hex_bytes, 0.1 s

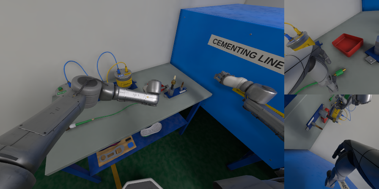R 542 425 600, 21 13 97, -98 -2 22, 27, tips 15 21 122, 17 81 123, 6 47 80, -11 43 71. L 64 600 568, 13 99 6, 41 0 -91, 27, tips 15 -21 122, 17 -81 123, 7 -47 80, -11 -44 71. Base. Camera 642, 0 71 70, 100 0 0

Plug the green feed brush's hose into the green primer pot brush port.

800800800800800800BCE80080080080080080080080080080080080080A814845800800800C117FD7F880C800819800800800800800800800800800800
